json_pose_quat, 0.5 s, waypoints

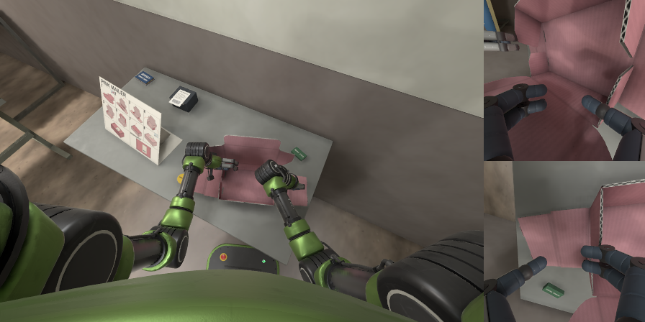R 432 -163 88, 13 -15 -98, 4 99 -14, 46, tips 0 -32 129, 12 30 130, -12 31 130. L 503 87 100, 11 -75 -66, 16 66 -73, 46, tips 0 32 130, 12 -31 130, -12 -31 130. Base. Camera 92 4 971, 46 4 -89, 9 -100 0
{"right": {"position": [0.432, -0.163, 0.088], "rotation": [0.067, 0.014, 0.995, -0.074], "gripper": 0.046, "thumb": [0.000, -0.032, 0.129], "index": [0.012, 0.030, 0.130], "middle": [-0.012, 0.031, 0.130]}, "left": {"position": [0.503, 0.087, 0.100], "rotation": [0.082, 0.049, 0.908, -0.407], "gripper": 0.046, "thumb": [0.000, 0.032, 0.130], "index": [0.012, -0.031, 0.130], "middle": [-0.012, -0.031, 0.130]}, "base": [0.000, 0.000, 0.000]}

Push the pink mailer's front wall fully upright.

{"right": {"position": [0.461, -0.162, 0.059], "rotation": [0.002, 0.011, 0.994, -0.104], "index": [0.012, 0.032, 0.132]}, "left": {"position": [0.501, 0.087, 0.089], "rotation": [0.075, 0.044, 0.902, -0.422], "gripper": 0.057, "thumb": [0.000, 0.045, 0.133]}}
